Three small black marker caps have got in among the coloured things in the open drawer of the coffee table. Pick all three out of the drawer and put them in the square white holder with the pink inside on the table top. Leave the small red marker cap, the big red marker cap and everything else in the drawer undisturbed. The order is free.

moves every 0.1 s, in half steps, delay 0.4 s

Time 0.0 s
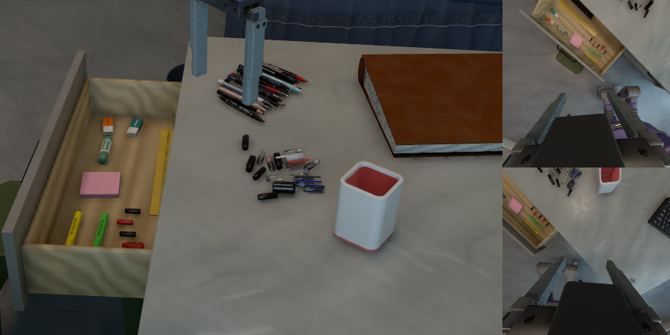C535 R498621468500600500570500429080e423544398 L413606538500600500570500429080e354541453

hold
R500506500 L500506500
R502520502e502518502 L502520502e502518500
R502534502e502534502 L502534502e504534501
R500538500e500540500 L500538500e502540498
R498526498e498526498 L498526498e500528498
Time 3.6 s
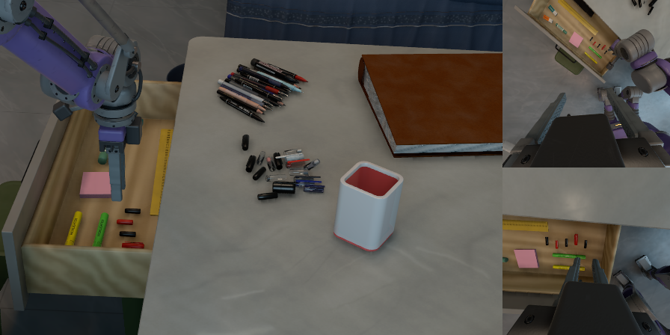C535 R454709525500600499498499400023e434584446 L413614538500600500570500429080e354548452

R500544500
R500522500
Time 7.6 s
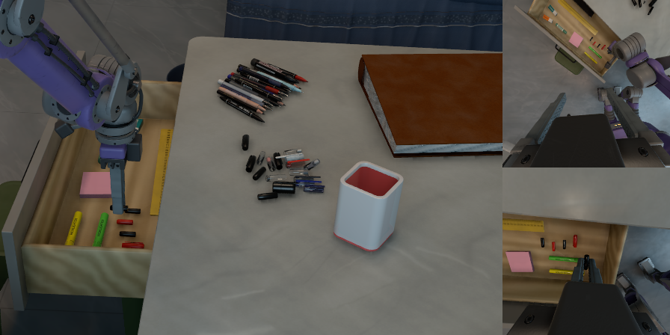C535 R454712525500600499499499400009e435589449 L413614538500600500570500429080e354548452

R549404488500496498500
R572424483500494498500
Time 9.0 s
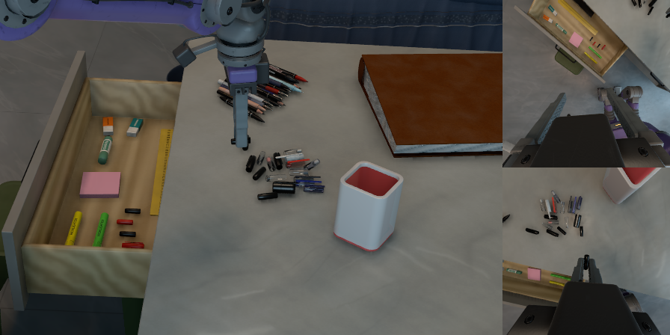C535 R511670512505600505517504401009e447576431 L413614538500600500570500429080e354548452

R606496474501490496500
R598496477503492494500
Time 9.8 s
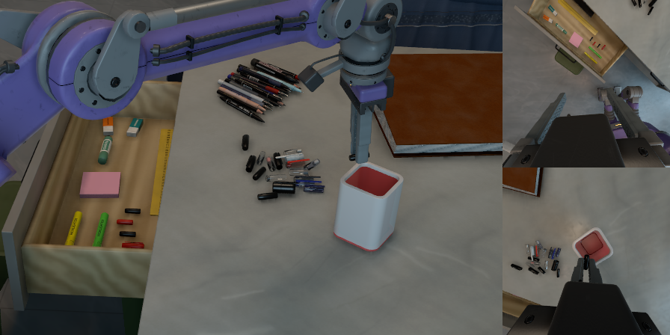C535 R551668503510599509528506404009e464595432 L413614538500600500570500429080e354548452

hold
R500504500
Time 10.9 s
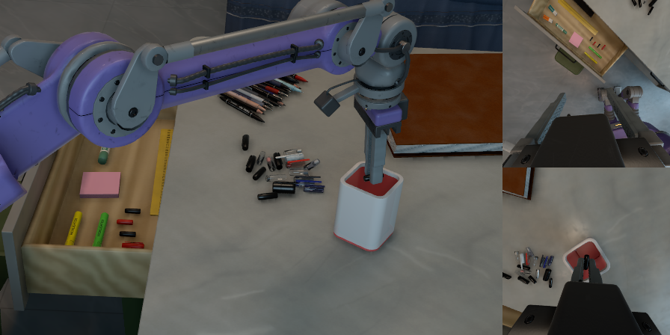C535 R556678502510599509530506405009e468604432 L413614538500600500570500429080e354548452

R500518500500500500510
R500508500500500500507
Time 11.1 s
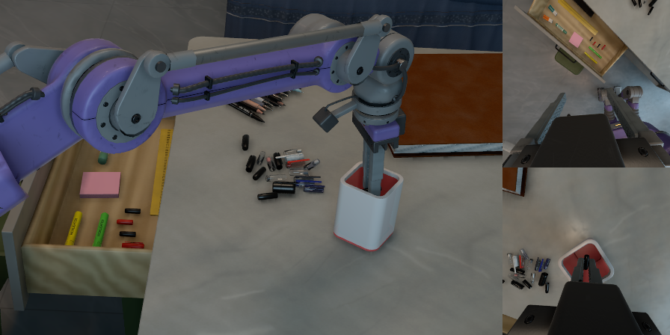C535 R556684502510599509530506405009e469606433 L413614538500600500570500429080e354548452

hold
hold
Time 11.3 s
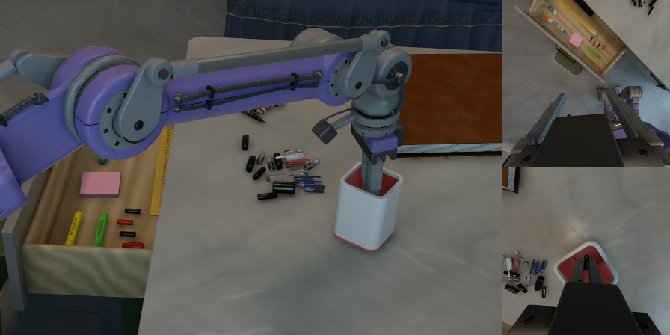C535 R556689503510599509530506405009e469608433 L413614538500600500570500429080e354548452

hold
hold
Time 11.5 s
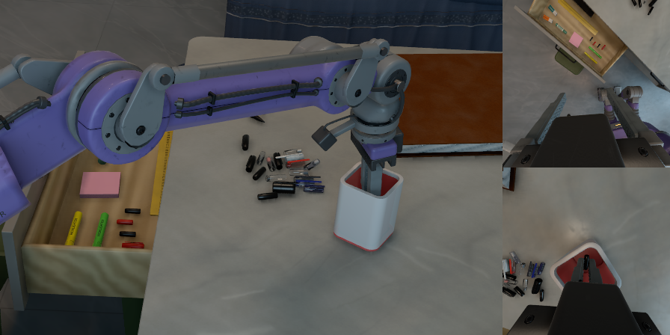C535 R556691503510599509530506405009e470609434 L413614538500600500570500429080e354548452

R498472500
R498442498
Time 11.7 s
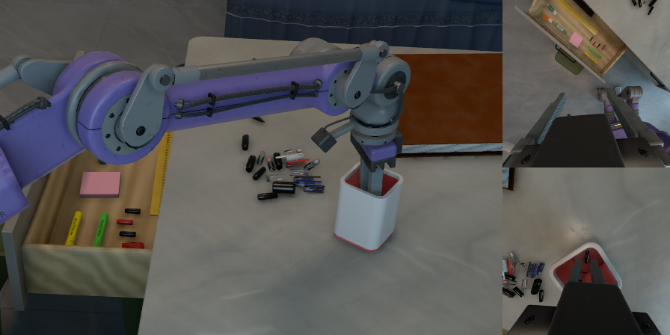C535 R556691503510599509530506405016e470610434 L413614538500600500570500429080e354548452

R496416497
R492404499
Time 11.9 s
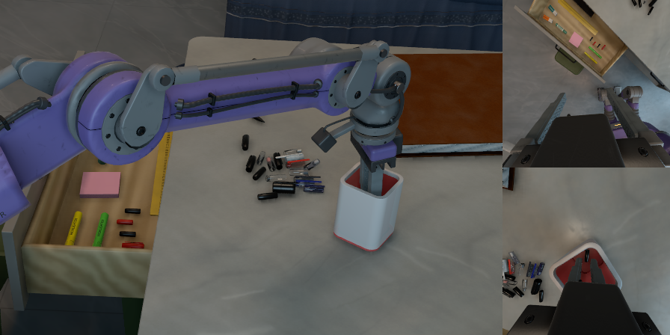C535 R556691503510599509530506405016e470610434 L413614538500600500570500429080e354548452

R470410509500502500500
R445428521500504502500
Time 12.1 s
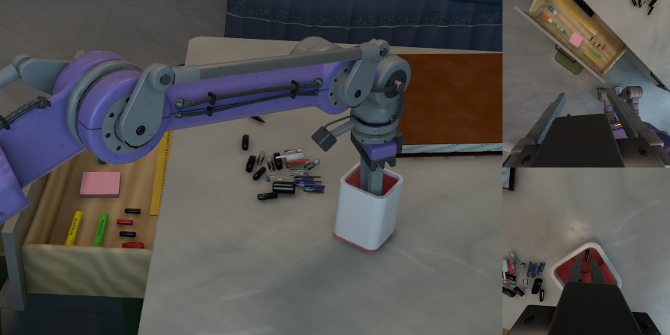C535 R556688503510599509530506405016e469607433 L413614538500600500570500429080e354548452

R421462531499506504500
R406492538497508504500 L500500500
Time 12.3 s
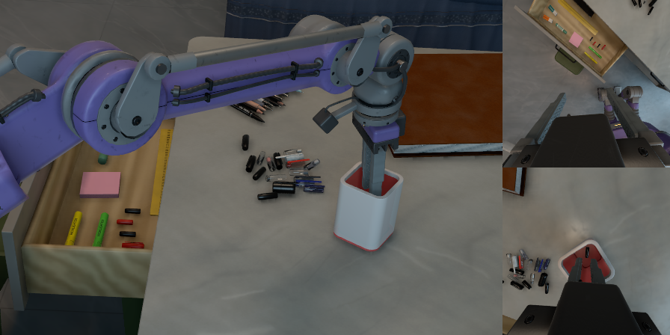C535 R556681503510599509530506405016e469605433 L413614538500600500570500429080e354548452

R399508543497510504500
R399508543497510504500
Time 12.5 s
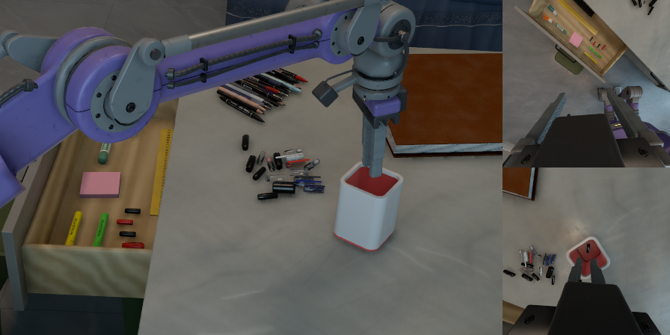C535 R553671503510599509529506404016e467600432 L413614538500600500570500429080e354548452

R399508541497510504500
R399508541497510504500
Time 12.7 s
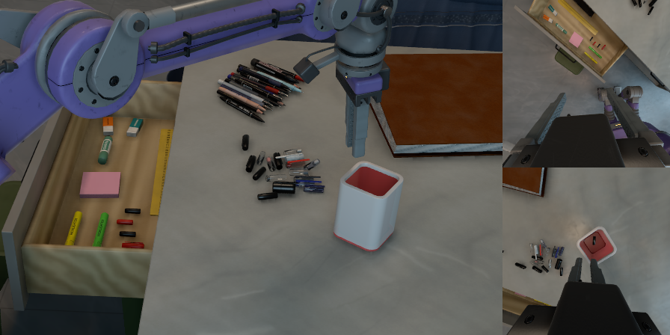C535 R545666506509599509527506404016e462593432 L413614538500600500570500429080e354548452

R399508541497510504500
R399508541497508504500
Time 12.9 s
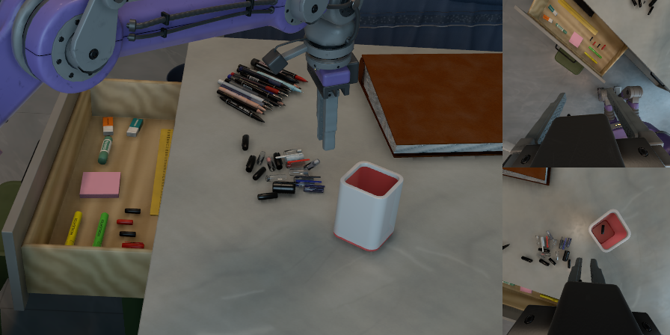C535 R534667511508599507523505403016e457587433 L413614538500600500570500429080e354548452

R399508543497508504500
R399508543497510506500
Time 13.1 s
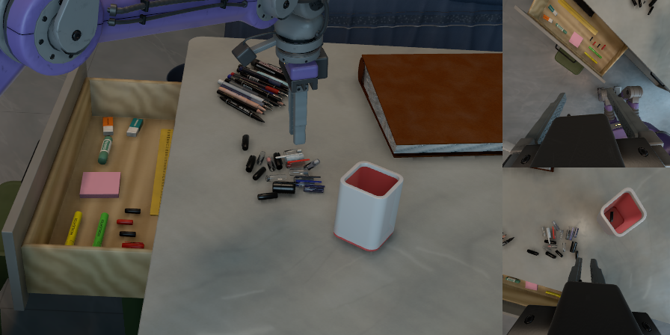C535 R524667515508600506520505402016e452583434 L413614538500600500570500429080e354548452

R399508543499510506500
R399508541499510504500
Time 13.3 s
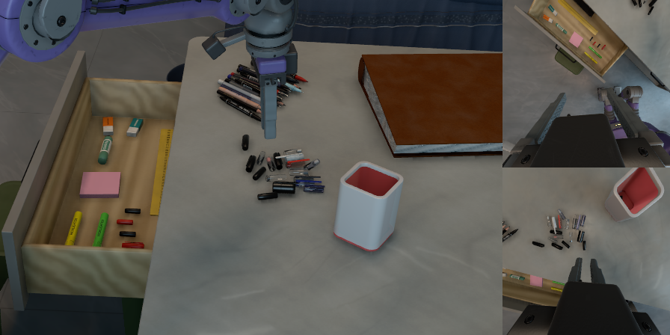C535 R513668519507600505516504401016e448581435 L413614538500600500570500429080e354548452

R399508541497508504500
R401514541497508504500
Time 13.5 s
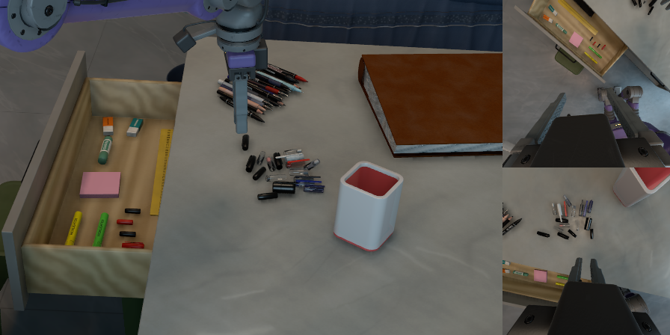C535 R502669523506600504513503401016e445579436 L413614538500600500570500429080e354548452

R405528540497510504500
R410542537499508504500
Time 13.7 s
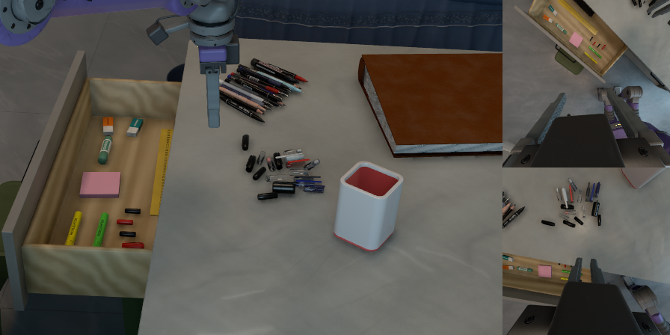C535 R491670528504600503509503400016e441579438 L413614538500600500570500429080e354548452

R423562533499506504500
R439580526499506504500
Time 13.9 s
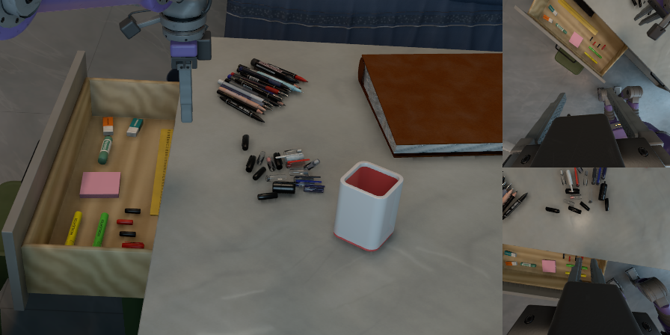C535 R480671532503600502506502400016e438579439 L413614538500600500570500429080e354548452

R458596517
R476604510500502502505
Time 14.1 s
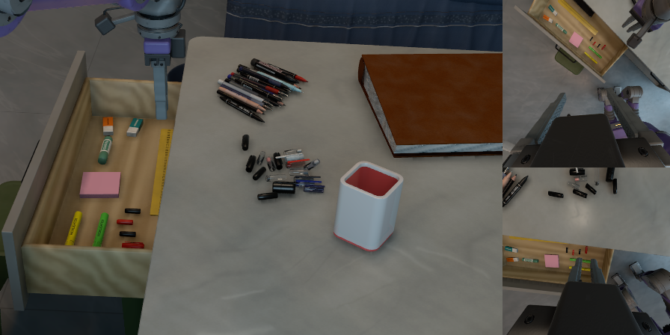C535 R470674536502600501502501400016e435580442 L413614538500600500570500429080e354548452

R489606504
R498608502
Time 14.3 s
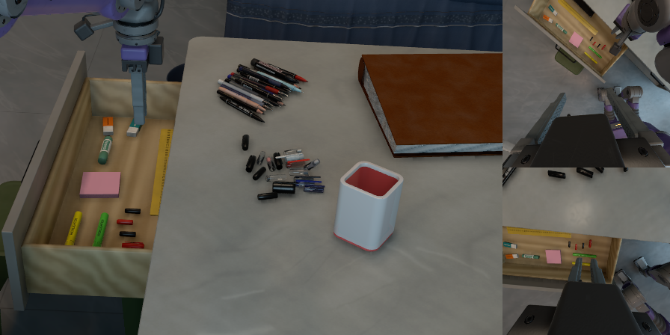C535 R459682540501600500499500400016e433585447 L413614538500600500570500429080e354548452

R502608500
R502606500
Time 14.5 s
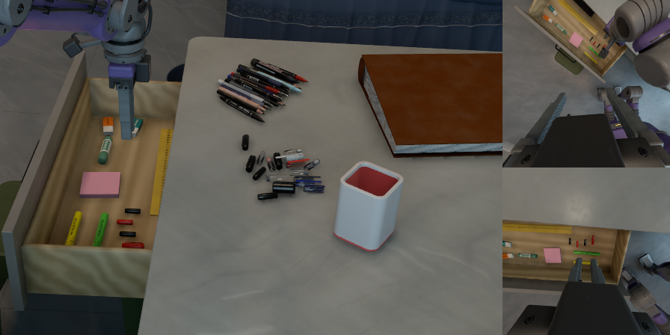C535 R456690542500600500498500400016e432587449 L413614538500600500570500429080e354548452

R500596500
R500584500
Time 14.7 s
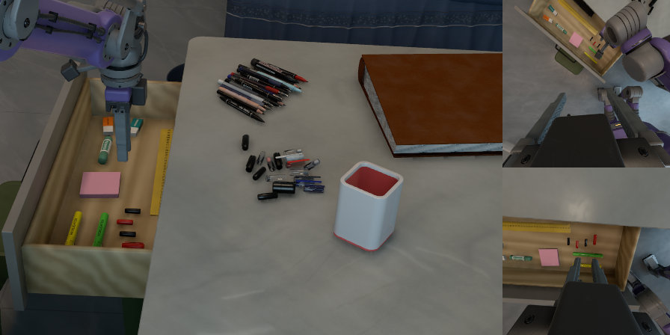C535 R455701542500600500497500400021e433593452 L413614538500600500570500429080e354548452

R500564500
R500542500
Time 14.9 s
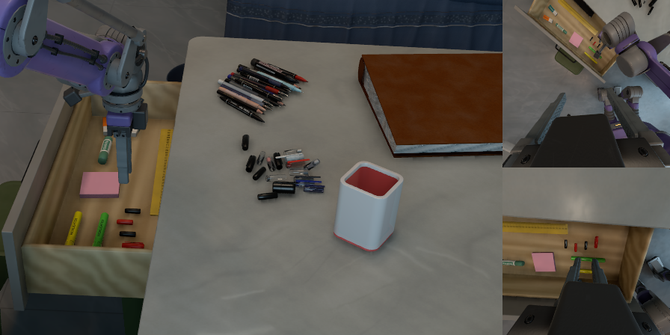C535 R455713542500600500498500400021e433600456 L413614538500600500570500429080e354548452

R500520498
hold
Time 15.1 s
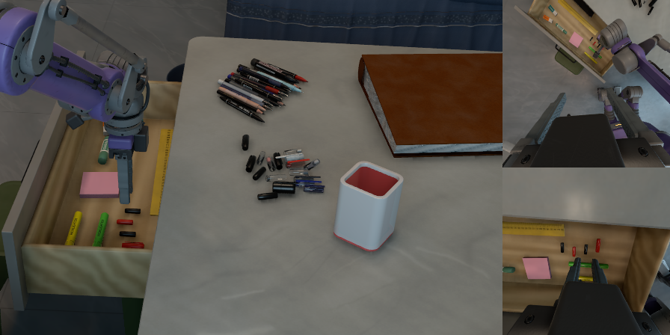C535 R455724542500600500498500400021e434607458 L413614538500600500570500429080e354548452

R500500500
hold
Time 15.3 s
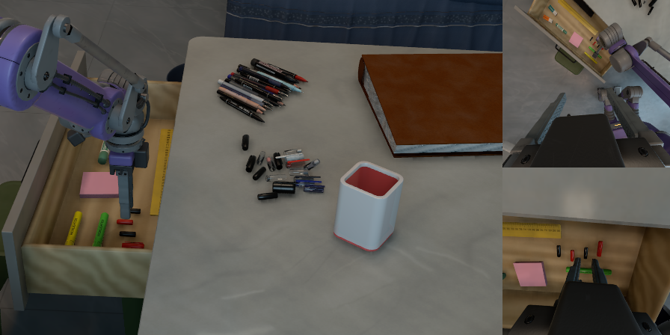C535 R455731542500600500498500400021e434612460 L413614538500600500570500429080e354548452

R500502500
R500512500
